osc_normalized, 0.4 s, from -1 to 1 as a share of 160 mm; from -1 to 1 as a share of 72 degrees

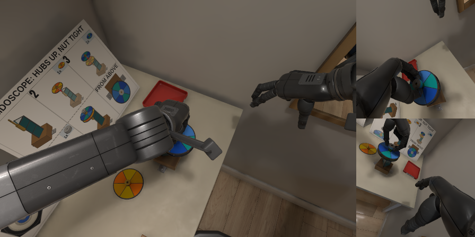R 414 -268 245, 0 0 -100, 83 56 0, 96, tips 15 -12 123, 23 106 124, 6 106 125, -10 41 66, -22 39 60. L 473 -32 205, 0 1 -100, -76 64 0, 18, tips 14 -30 124, 24 -63 125, 6 -63 125, -10 -42 56, -22 -41 51. Base. Camera 256 49 691, 46 -18 -87, -37 -93 -1

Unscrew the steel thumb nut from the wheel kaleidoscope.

[-0.002, 0.001, 0.001, 0.000, 0.000, 0.000, -1.00, 0.000, 0.000, 0.000, 0.000, 0.000, 0.000, 0.000, 0.000, 0.000, 0.000, 0.000, 0.000, 0.000, 0.000, 0.000, 0.004, -0.006, 0.008, -0.003, 0.000, 0.589, 0.94, 0.007, -0.020, -0.010, 0.001, 0.006, -0.006, 0.000, 0.016, -0.005, 0.000, 0.000, 0.000, 0.000, 0.000, 0.000, 0.000, 0.000, 0.000]
